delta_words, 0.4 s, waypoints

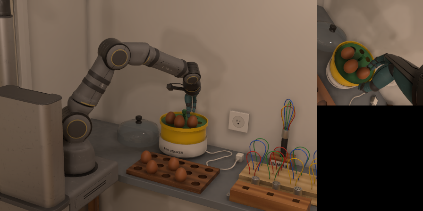R 141 662 1811, 0 100 0, 24 0 97, 52, tips 12 7 105, 18 72 106, 3 71 105. Base. Camera 1701, 1 33 94, 100 -3 0

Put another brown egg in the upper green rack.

R left 50 down 41 near 109 cw 5 open 1t500500500i500500500m500500500 B500500500
